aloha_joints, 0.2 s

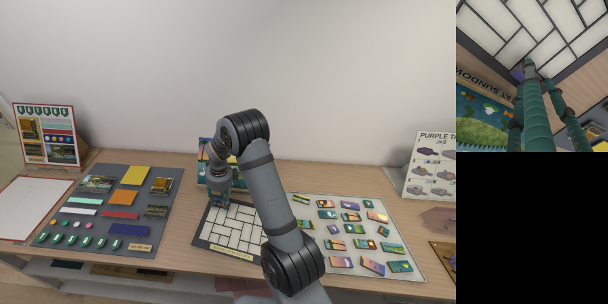R joints -24 -9 42 106 -10 38 123, 515 267 31, 0 0 -100, -99 16 0, 49. Torso joints 776. Base. Camera 23 178 777, 73 8 -67, 11 -99 0
[-0.422, -0.157, 0.728, 1.847, -0.175, 0.660, 2.145, 0.38, 0.776, 0.000, 0.000, 0.000]

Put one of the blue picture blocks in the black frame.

[-0.422, -0.156, 0.731, 1.846, -0.175, 0.659, 2.146, 0.50, 0.776, 0.000, 0.000, 0.000]
